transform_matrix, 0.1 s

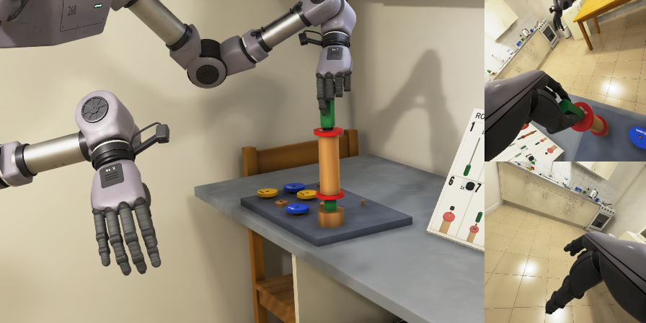R 307 -393 229, 24 -2 -97, 28 -96 9, 96, tips 15 -12 123, 26 105 124, 5 106 125, -16 106 122, -40 102 103. L 487 349 295, 0 0 -100, 2 100 0, 14, tips 18 -26 124, 22 -65 126, 5 -45 63, -12 -43 56, -28 -40 50. Base. Camera 702 -1441 623, -22 95 -24, 97 21 -7
right matrix: 0.931 0.278 0.238 0.307 0.291 -0.957 -0.020 -0.393 0.222 0.088 -0.971 0.229; gripper: 0.096; thumb: 0.015 -0.012 0.123; index: 0.026 0.105 0.124; middle: 0.005 0.106 0.125; ring: -0.016 0.106 0.122; little: -0.040 0.102 0.103
left matrix: -1.000 0.023 0.001 0.487 0.023 1.000 0.000 0.349 -0.001 0.001 -1.000 0.295; gripper: 0.014; thumb: 0.018 -0.026 0.124; index: 0.022 -0.065 0.126; middle: 0.005 -0.045 0.063; ring: -0.012 -0.043 0.056; little: -0.028 -0.040 0.050
base: 0.000 0.000 0.000

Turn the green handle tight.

left matrix: -0.995 -0.101 0.001 0.487 -0.101 0.995 0.004 0.349 -0.001 0.004 -1.000 0.295; thumb: 0.019 -0.026 0.124; index: 0.022 -0.065 0.125; little: -0.027 -0.040 0.050
